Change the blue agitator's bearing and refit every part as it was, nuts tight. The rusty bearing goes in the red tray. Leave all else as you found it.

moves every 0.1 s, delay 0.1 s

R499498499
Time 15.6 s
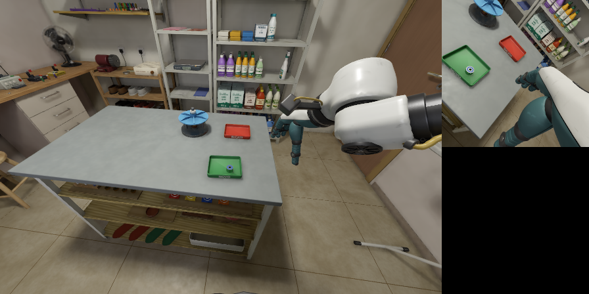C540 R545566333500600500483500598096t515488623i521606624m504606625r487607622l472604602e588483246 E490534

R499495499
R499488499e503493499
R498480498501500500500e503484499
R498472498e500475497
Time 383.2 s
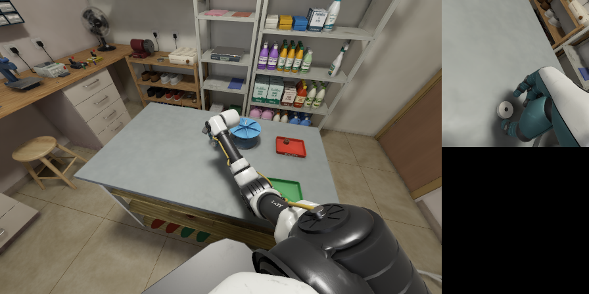C547 R491641397500600499446501584027t515517624i515577626m506543574r490540566l479539560e530614305 E467545

R500516499t500503500i500497500l500501500
R500513499t500508499i501493499r500500499l500500499
R500506499t500499500i500501500r500499500l501500500
R499501499r500500501
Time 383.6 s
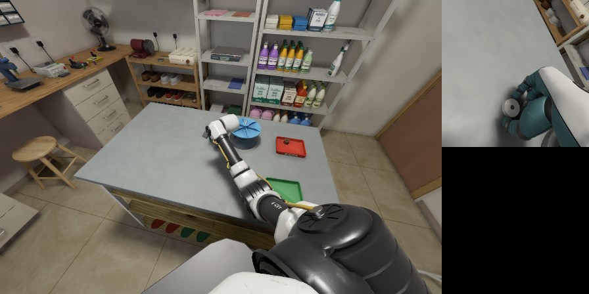C547 R491647397500600500446500584019t516523624i516571625m506543574r490540566l478539559e530615304 E467545

Rt499497501i499503501r500500501
hold
Ri499503501
Rt500511500i500490500
Rt500513500i500488500
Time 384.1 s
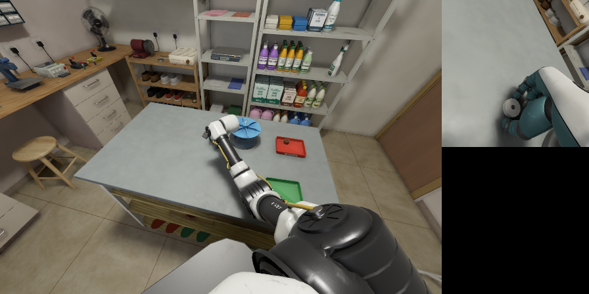C547 R491647398500600500446500584022t515520625i515572625m507543574r490540566l479539559e530615304 E467545

Rt500513500i500488500
Rt501502499i501496499r500500499
Rt501507497i502491497m500500498r500500497l500500499
R501501498t501512496i502486495m500500497l500500497
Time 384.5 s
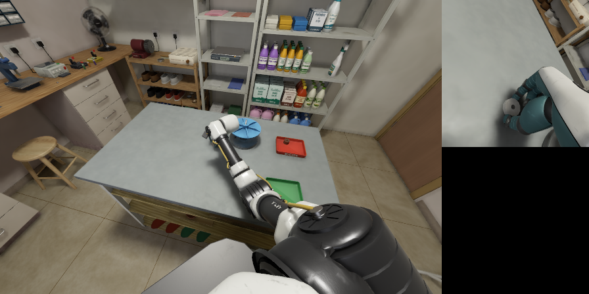C547 R491647398500600501446500584014t515526625i515568626m507543574r490540566l479539559e530615304 E467545

Ri502487496m500500497r500500497
Rt501514496i502486496m500500497r500500497l501500497
Rm500500497r500500497
Rm500500497r500500497l501501498
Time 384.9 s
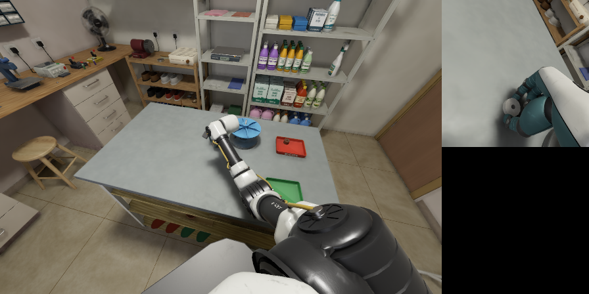C547 R491647398500600501446500584013t515527624i515566625m507543570r490540562l479539556e530615304 E467545

R501494498t500513497m500500497r500500497l500500498
R501485499
R506471501500496500500m500500497r500501497l500500498
R514458504500491500500
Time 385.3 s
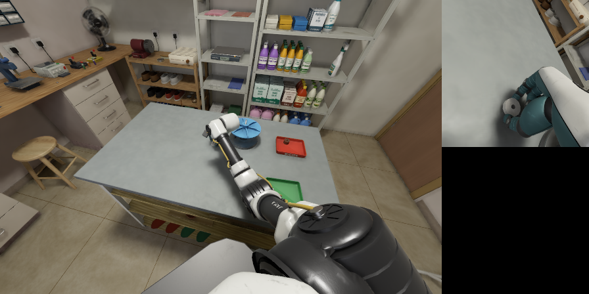C547 R491644398500600500445500584013t515527624i515566625m507543567r490540559l479540553e530615304 E467545

R523450506500486500500
R527448507500484500500m500501498r500501499l500501499
R528448507500483501500
R529449507500483501500
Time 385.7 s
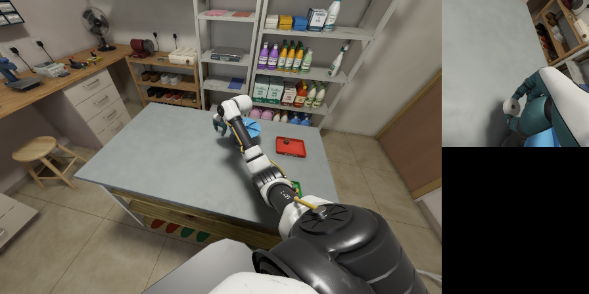C547 R500625400500600500430500572013t515527624i515566625m507544564r490541557l479540552e539607312 E467545

R533454508500484500500m500501499r499501499l500501499
R539460511499484500500
R544470513499484500500
R548481514500484500500
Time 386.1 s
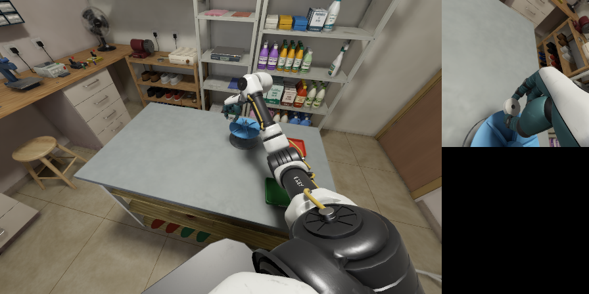C547 R515608405500600500416500554014t515527624i515566625m507545563r490542556l478542551e550594322 E467545

R544491511500486500500
R533496508500490500500
R519497504500494500500
R508498500
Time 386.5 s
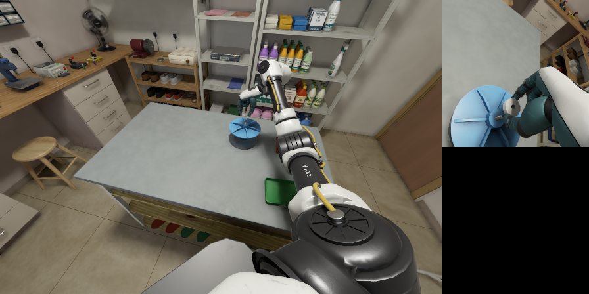C547 R530605410500600500408500538014t515527624i515566625m507545562r490542556l478542551e555582327 E467545

R502498498
R500498498
hold
R499500498
R500507498
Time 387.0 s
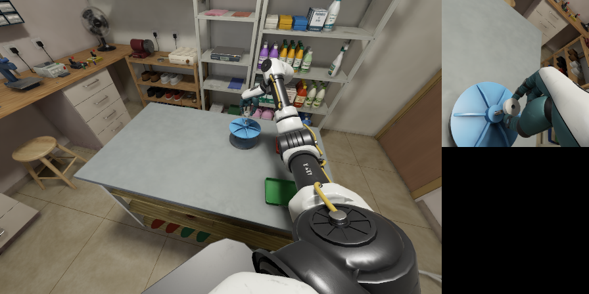C547 R532605410500600500407500537014t515527624i515566625m507545562r490542556l478542551e555580328 E467545

R501514498
R501514498
R500510498
R499508498
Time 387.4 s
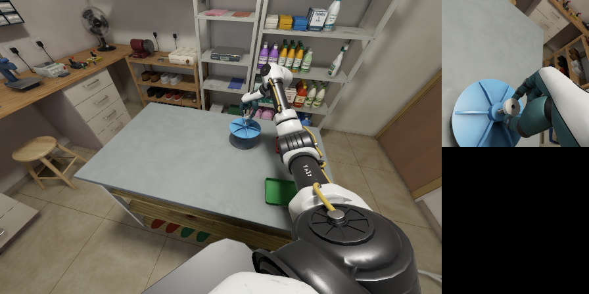C547 R532610410500600500407500537014t515527624i515566625m507545562r490542556l478542551e556582327 E467545

R499506498
R500503498
hold
hold
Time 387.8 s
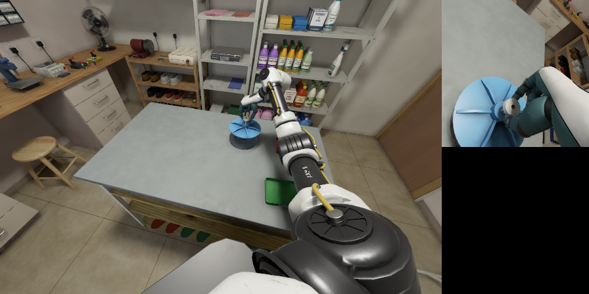C547 R532613410500600500407500537014t515527624i515566625m507545562r490542556l478542551e556583326 E467545

hold
R500502498t501517495i502483495r500501500
R500507498t501518495i502482495
R499510499
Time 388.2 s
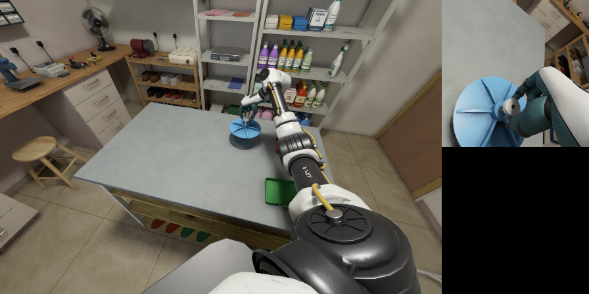C547 R532614410500600500407500538014t515527624i515566625m507545562r490542556l478542551e556583326 E467545

R499510499
R499505499501504500500
R499501498501509500500
R500499499501520500500
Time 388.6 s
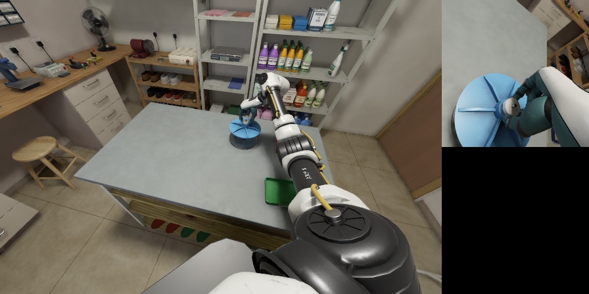C547 R532618410500600500408500539013t516527624i515566626m507545562r490543556l478542551e556585326 E467545

R500499499500531500500
R500499499500541500500
R500499499500546500500
R499499499500550500500
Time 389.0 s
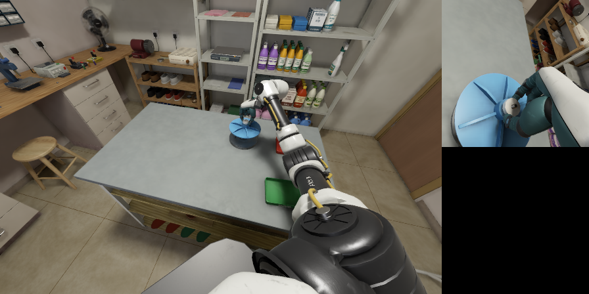C547 R532618410500600500429500571013t516527624i515566626m507545562r490543556l478542551e562592319 E467545

R499499499500554500500
R499499499501557500500
R499499499501558499500
R499499499500558499500
